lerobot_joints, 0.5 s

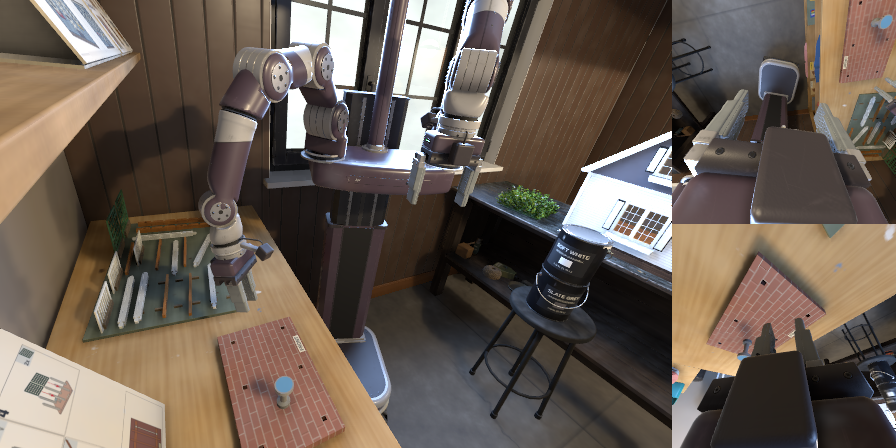R joints 38 38 49 71 33 28 41, 396 -375 964, 12 23 -97, -94 33 -4, 30. L joints -28 21 5 99 0 54 28, 414 0 1243, 0 0 -100, 0 -100 0, 94. Torso joints 899. Base. Camera 931 -300 1448, -87 17 -46, 14 98 11
{"right_j1.pos": 37.5, "right_j2.pos": 37.9, "right_j3.pos": 49.4, "right_j4.pos": 71.5, "right_j5.pos": 33.4, "right_j6.pos": 27.9, "right_j7.pos": 41.1, "right_grip.pos": 32, "left_j1.pos": -28.0, "left_j2.pos": 21.2, "left_j3.pos": 5.2, "left_j4.pos": 99.3, "left_j5.pos": 0.0, "left_j6.pos": 54.4, "left_j7.pos": 28.0, "left_grip.pos": 100, "t1.pos": 899.3, "forward.pos": 0.0, "left.pos": 0.0, "turn_left.pos": 0.0}

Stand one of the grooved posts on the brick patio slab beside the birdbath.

{"right_j1.pos": 65.1, "right_j2.pos": 34.1, "right_j3.pos": 59.3, "right_j4.pos": 71.5, "right_j5.pos": 51.7, "right_j6.pos": 36.4, "right_j7.pos": 21.5, "right_grip.pos": 32, "left_j1.pos": -27.9, "left_j2.pos": 21.3, "left_j3.pos": 5.2, "left_j4.pos": 99.2, "left_j5.pos": 0.0, "left_j6.pos": 54.4, "left_j7.pos": 27.9, "left_grip.pos": 100, "t1.pos": 899.3, "forward.pos": -0.1, "left.pos": 0.0, "turn_left.pos": 0.0}
